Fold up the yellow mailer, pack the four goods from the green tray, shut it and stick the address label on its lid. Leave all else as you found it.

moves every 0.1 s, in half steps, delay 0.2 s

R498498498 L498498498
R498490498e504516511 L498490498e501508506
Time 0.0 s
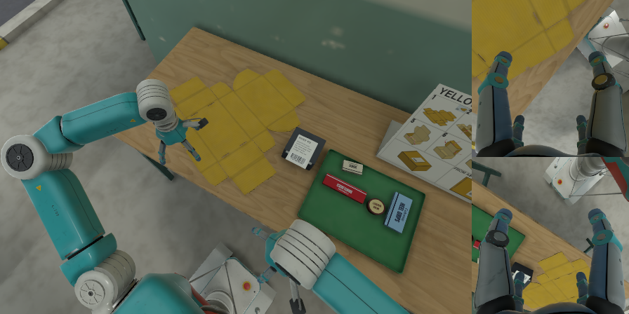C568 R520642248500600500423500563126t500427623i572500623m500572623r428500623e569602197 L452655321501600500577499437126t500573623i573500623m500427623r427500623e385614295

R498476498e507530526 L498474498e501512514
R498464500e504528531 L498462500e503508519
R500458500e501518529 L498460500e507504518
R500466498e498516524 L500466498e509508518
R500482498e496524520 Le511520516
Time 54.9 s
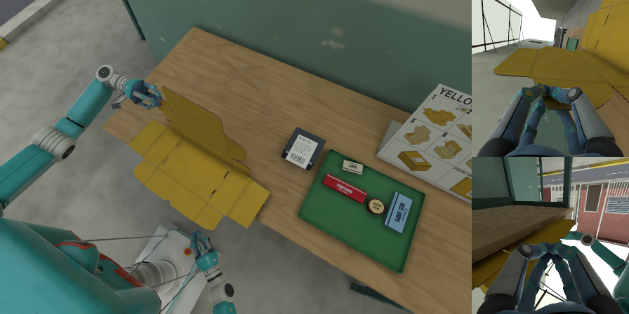C568 R454722261452502588439427468004t500491623i506500624m500509624r494500623e493689151 L427659363587500451461560430001t500507623i509500624m500492622r491500623e344664327

Lt500505500i503500499m500496500r495500500
Lt500514499i512500498m500487500r487500500
Lt500513500i513500498m500489501r486500500
L500498500t500508500i509500499m500492501r490500500
Li503500500r498500500
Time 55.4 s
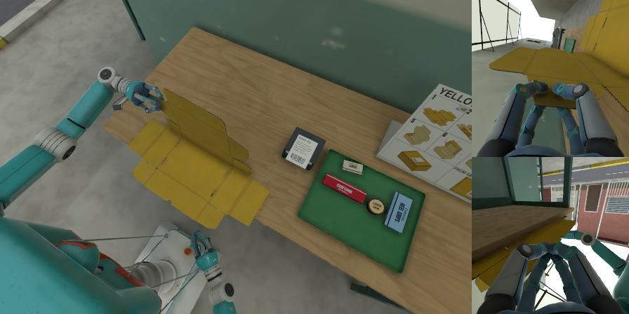C568 R454722261452502588439427468004t500491623i506500624m500509624r494500623e493689151 L426662363587501451459558430019t500517623i517500623m500484622r482500623e343665327

L498498500
L489498504
L477496512m500499500
L466496518
L458496521
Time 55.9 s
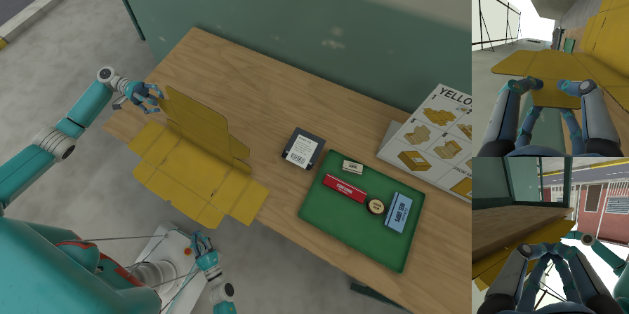C568 R454722261452502588439427468004t500491623i506500624m500509624r494500623e493689151 L425662364587501451459558430029t500522623i522500623m500479623r477500623e343664327

L456498520504500501500e482480509
L459500515508502499500e480480509
L465500502514504499500e477496504
Rt500504498 L474504489522504500500e474514497
L480504478529506499500e469520492
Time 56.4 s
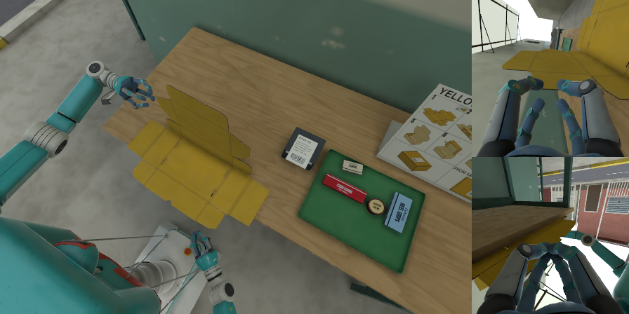C568 R454722261452502588439427468004t500491623i506500624m500509624r494500623e492688151 L414662369587503450459561433030t500522623i522500623m500478623r478500623e339660329

L483506470533506498500
L485508469535506498500
L485506469537508499500
L486506467537508499500
L488508467535506498500
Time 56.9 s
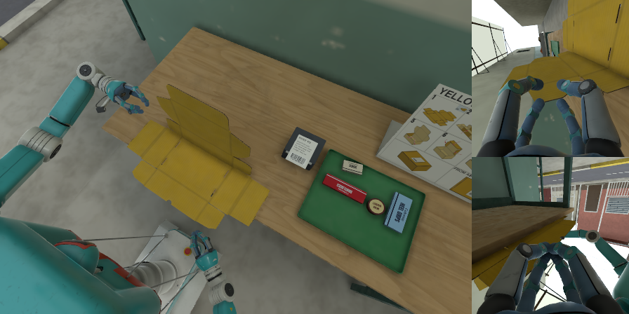C568 R454722261452502588439427468004t500491623i506500624m500509624r494500623e492688151 L409664362584517449457578455030t500522623i522500623m500478623r478500623e330665328

L488508467535506498500
L489508470535508500500
L497508471535512500500
L507512473533514500500
L518516477531516500500
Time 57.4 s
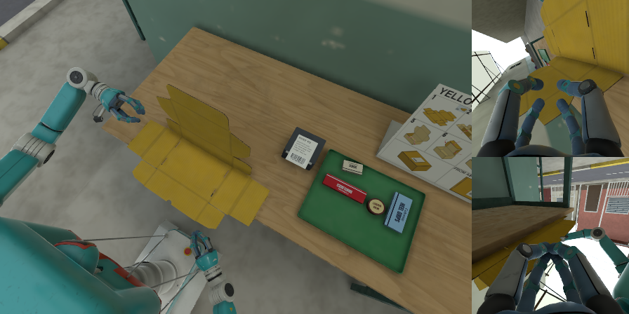C568 R454722261452502588439427468004t500491623i506500624m500509624r494500623e492688151 L406668354581533452456589487030t500522623i522500623m500478623r478500623e322670325

L526518478530520502500
L533518478530520502500
L535518478530520502500
L532518480530520502500
L532520480530520502500
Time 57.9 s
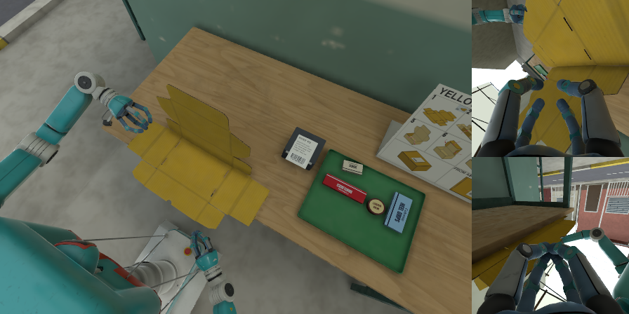C568 R454722261452502588439427468004t500491623i506500624m500509624r494500623e492688151 L412673348572548450456588521030t500522623i522500623m500478623r478500623e325670325

L532520480530522502500
L532518480530522503500
L535518478530520503500
L535520478528520501500
L532518480528520501500
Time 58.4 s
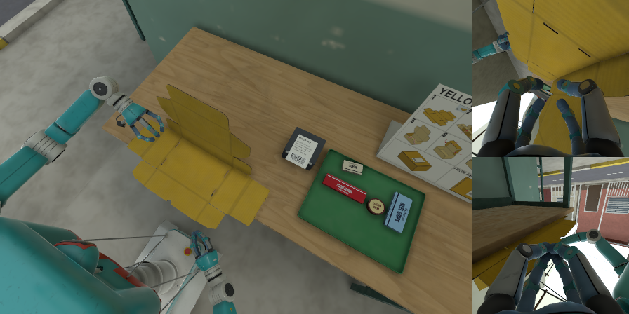C568 R454722261452502588439427468004t500491623i506500624m500509624r494500623e492688151 L421680342561563453462576553030t500522623i522500623m500478623r478500623e333668326

L532518480530520502500
L533518478530520502500
L533520478530520502500
L533520478530520502500
L530516479528518501500
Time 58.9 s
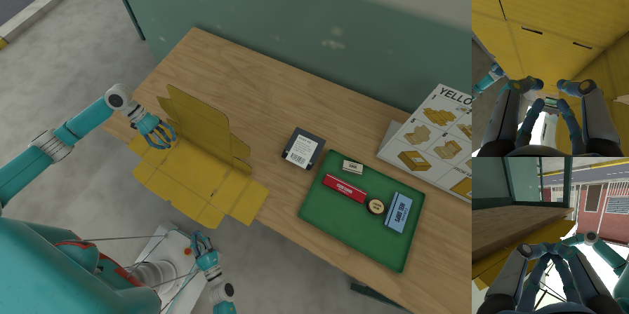C568 R454722261452502588439427468004t500491623i506500624m500509624r494500623e492688151 L430686337552576461475558578030t500522623i522500623m500478623r478500623e340666327

L516508489516512501500
L505500497
hold
hold
R473502527500502500500 L525532496500502500500
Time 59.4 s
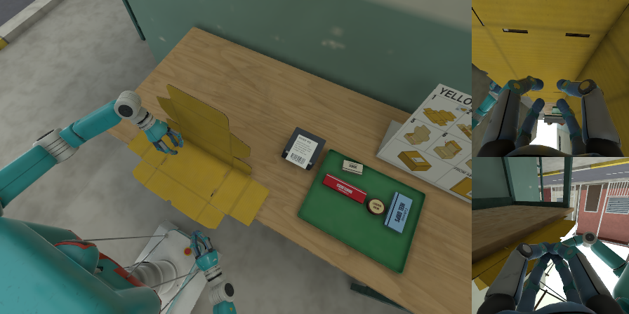C568 R454722261452502588439427468004t500491623i506500624m500509624r494500623e492688151 L435689334548582468484544588030t500522623i522500623m500478623r478500623e345665326

R447506555500504500500 L548566495500504500500
R439506568500504500500 L550570495500506500500
R439504566500504500500 L537556497
R441498566 L521540496
R443490567498502500500 L509526498
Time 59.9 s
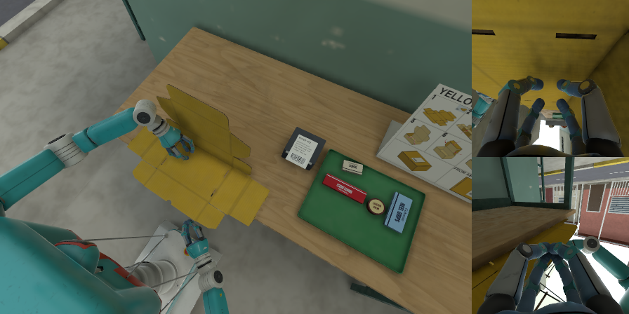C568 R444724273454501589438427470004t500491623i506500624m500509624r494500623e487696159 L444702333547582466487545588030t500522623i522500623m500478623r478500623e352667323

R445482567498502500500 L500530498t500504502i501500501
R452478564 L500534498t500507503
R472484542 L499534496500502502500t500509504i505500503
R491492515 L499532496t500511506i508500505r501500501
Lt500513506i510500505
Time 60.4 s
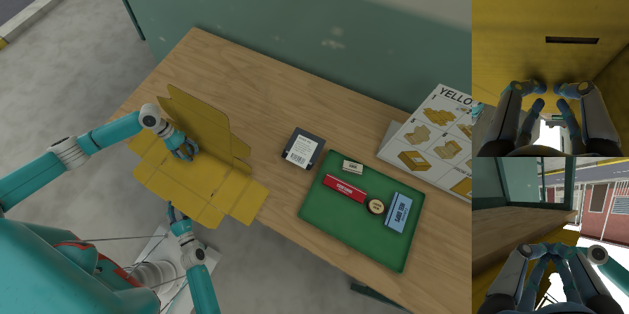C568 R429720290456502590438427471004t500491623i506500624m500509624r494500623e479704175 L446705333548581467487544589023t500514619i516500620m500478623r478500623e356668321

Lt500515507i512500506
Lt500516507i513500506
Lt500518508i515500507
Lt500520508i516500507
R504498503 Lt500521508i517500507
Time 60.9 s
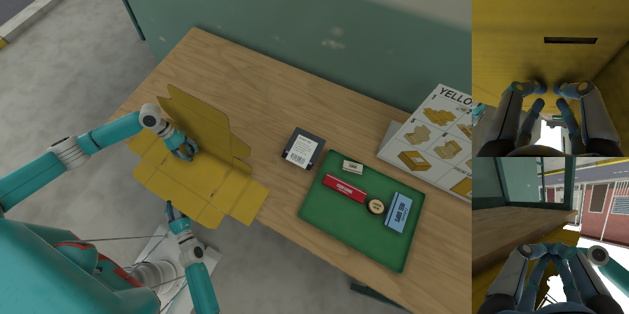C568 R429720290456502590438427471004t500491623i506500624m500509624r494500623e479705177 L446705333547581467488544589023t500514619i515500620m500478623r478500624e356668321

Lt500523507i519500506
Lt500524507i521500506
Lt500526507i522500506
Lt500528507i523500506
R502488500495500503500 Lt500529507i525500506
